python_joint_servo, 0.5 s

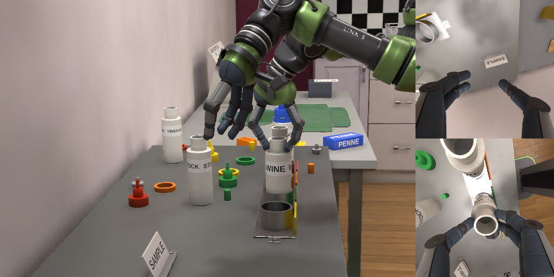R joints -38 -9 113 -28 -77 -133, 394 -34 150, -4 1 -100, -99 16 4, 32, tips 0 -25 145, 12 25 147, -12 23 146. L joints -9 -9 124 -43 -85 -104, 483 241 243, 34 2 -94, 35 93 14, 49, tips 0 33 145, 12 -33 146, -12 -33 146. Torso joints 816. Base. Camera 341 1285 483, 15 -96 -23, -99 -15 -3
right.servo_j([-0.665, -0.159, 1.969, -0.483, -1.352, -2.316])
right.gripper.move(0.032)
right.move_thumb(0.000, -0.025, 0.145)
right.move_index(0.012, 0.025, 0.147)
right.move_middle(-0.012, 0.023, 0.146)
left.servo_j([-0.162, -0.158, 2.170, -0.747, -1.491, -1.820])
left.gripper.move(0.049)
left.move_thumb(0.000, 0.033, 0.145)
left.move_index(0.012, -0.033, 0.146)
left.move_middle(-0.012, -0.033, 0.146)
torso.move(0.816)
base.move(0.000, 0.000, 0.000)

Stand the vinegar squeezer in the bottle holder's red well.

right.servo_j([-0.655, -0.155, 2.020, -0.485, -1.397, -2.332])
right.gripper.move(0.048)
right.move_thumb(0.000, -0.034, 0.145)
right.move_index(0.012, 0.033, 0.147)
right.move_middle(-0.012, 0.032, 0.146)
left.move_thumb(0.000, 0.034, 0.145)
left.move_index(0.012, -0.032, 0.147)
left.move_middle(-0.012, -0.032, 0.147)
